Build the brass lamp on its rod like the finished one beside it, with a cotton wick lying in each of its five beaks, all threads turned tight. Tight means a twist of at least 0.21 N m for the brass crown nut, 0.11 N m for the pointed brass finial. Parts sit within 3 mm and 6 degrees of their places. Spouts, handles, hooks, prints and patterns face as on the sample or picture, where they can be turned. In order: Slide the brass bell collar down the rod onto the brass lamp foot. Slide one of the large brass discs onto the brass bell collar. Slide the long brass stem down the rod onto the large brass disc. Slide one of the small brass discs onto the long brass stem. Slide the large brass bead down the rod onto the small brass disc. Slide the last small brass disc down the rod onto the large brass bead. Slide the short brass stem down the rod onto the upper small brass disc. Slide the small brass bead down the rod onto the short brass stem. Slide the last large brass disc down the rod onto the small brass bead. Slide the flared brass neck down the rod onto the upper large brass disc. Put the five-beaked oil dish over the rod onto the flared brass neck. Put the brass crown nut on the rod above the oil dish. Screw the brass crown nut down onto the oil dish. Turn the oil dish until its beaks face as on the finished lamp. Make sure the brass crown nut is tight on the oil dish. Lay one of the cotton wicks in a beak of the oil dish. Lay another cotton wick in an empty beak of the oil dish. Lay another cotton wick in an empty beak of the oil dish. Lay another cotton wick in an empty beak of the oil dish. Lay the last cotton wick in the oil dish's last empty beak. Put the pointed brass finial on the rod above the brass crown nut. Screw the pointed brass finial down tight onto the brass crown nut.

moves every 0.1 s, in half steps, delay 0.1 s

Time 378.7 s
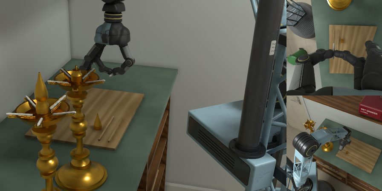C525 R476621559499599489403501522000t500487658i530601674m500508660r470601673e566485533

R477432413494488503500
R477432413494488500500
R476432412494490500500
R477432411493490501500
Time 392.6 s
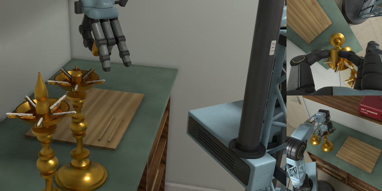C525 R467590518500600500564500423023t500475657i530608671m500521660r470597676e575481526

R454480433500474500500
R463484444499480501500
R471486456499484501500
R479490470499488501500
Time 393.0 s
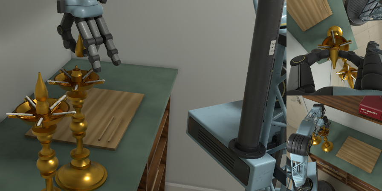C525 R459586506500600500576500435023t500475657i530608671m500521660r470597676e566484530

R488494481
R494496491500498500500
R499496496500498500500
R499498499
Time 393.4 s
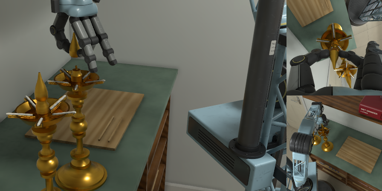C525 R457585503500600500578500437023t500475657i530608671m500521660r470597676e564484531

hold
hold
hold
R503508500
R504518499
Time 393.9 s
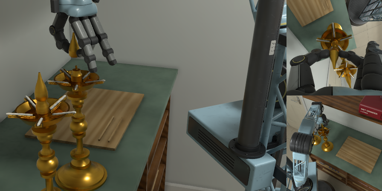C525 R457586503500600500578500437023t500475657i530608671m500521660r470597676e564485531

R504520499
R504518499
R503516500
R500514500
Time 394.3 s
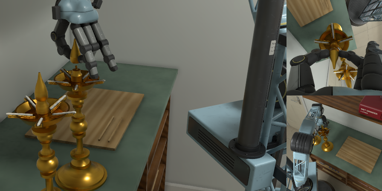C525 R457591503500600500578500437023t500475657i530608671m500521660r470597676e563485531

R500514500
R501514499
R503512500
R501510501
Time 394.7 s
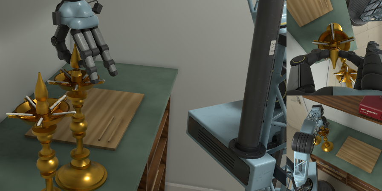C525 R457594503500600500578500437023t500475657i530608671m500521660r470597676e562485532

R500506500
R500504500
Rt500513495m500478487r500499500
R500504500
hold
Rr500498500
R500504500500502500500
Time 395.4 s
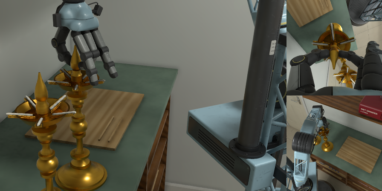C525 R457594503500600500578500437023t500475657i530608671m500521659r470596676e562486532

R500504500500512500500
R500504500500524500500
R500504500500544500500
R500504500500564500500
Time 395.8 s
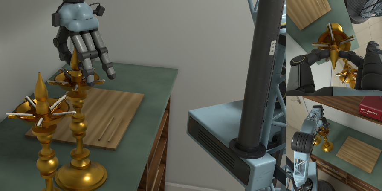C525 R457594503500600500569500428023t500475657i530608671m500521659r470594676e562485531

R500504500500578500500
R500504500500586500500
R500504500500590500500
R500504500500592500500
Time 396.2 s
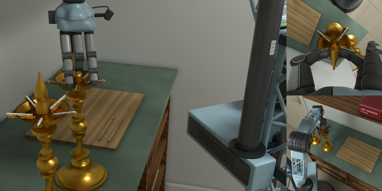C525 R457594503500600500519500402023t500475657i530608671m500521659r470594676e563484527

R500504500500592500500
R501504501499590499500
R501504501497588500500
R501504501500588500500
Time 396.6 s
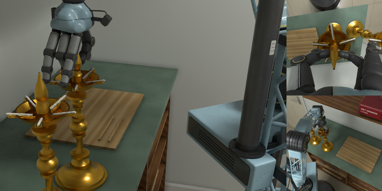C525 R457594503500600500448500415023t500475656i530608671m500521659r470594676e564483522

R501502501500588500500
R501504501500586500500
R501504501500586500500
R501502501499588499500
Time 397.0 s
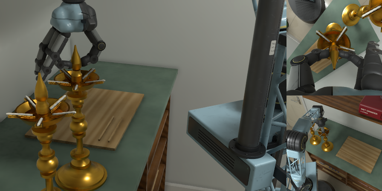C525 R457594503500600500407500463023t500476656i530608671m500522659r470594676e564483519

R501502501497588500500
R503504500499588501500
R503504500500588500500
R503502500500588500500
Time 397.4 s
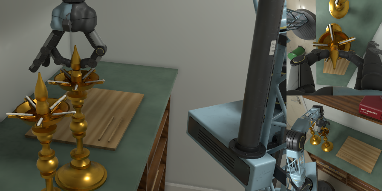C525 R457594503499600500402500518023t500476656i530608671m500522659r470594676e564483517

R503502500500588500500
R503502500500588500500
R503502500499586499500
R503502500499586499500
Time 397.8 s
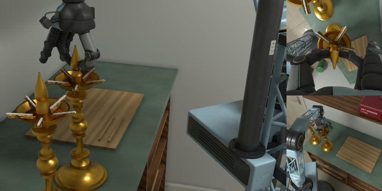C525 R457594503500600500438500578023t500476657i530608671m500522659r470594676e564482514

R503502500500588500500
R503502500500588500500
R503502500499588501500
R503502500499588501500
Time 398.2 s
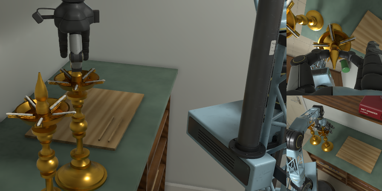C525 R457595503500600500497500600023t500476657i530608671m500522659r470594676e564482513

R503502500500586500500
R503502500499586499500
R503502500500588500500
R501502499500584500500
